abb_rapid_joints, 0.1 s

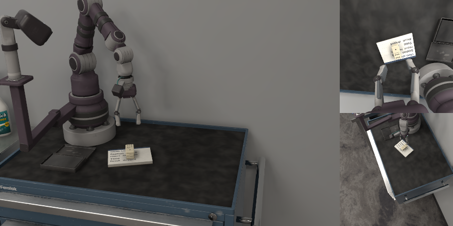R joints 30 14 -4 121 -2 45 36, 184 -119 124, 0 0 -100, -93 -37 -1, 44. Camera 565 -1106 581, -23 89 -39, 97 25 -2
MoveAbsJ [29.8,14.3,-4.4,120.9,-2.0,44.8,35.5], vmax, fine, tool0;
g_MoveTo 44.1;

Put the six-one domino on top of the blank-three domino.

MoveAbsJ [29.8,13.6,-4.4,120.2,-1.9,46.4,35.6], vmax, fine, tool0;
